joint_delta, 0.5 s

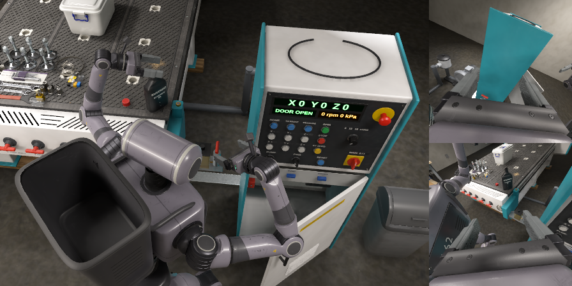R joints 73 27 -23 121 -77 87 4, 329 -51 1143, 6 87 -49, 100 -6 2, 94. L joints 19 71 49 116 -73 85 8, 353 399 1199, 82 -49 -28, -48 -87 13, 87. Torso joints 280. Camera -284 -657 2263, 42 46 -78, 77 -64 3

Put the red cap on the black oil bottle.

L411337634549330634448492
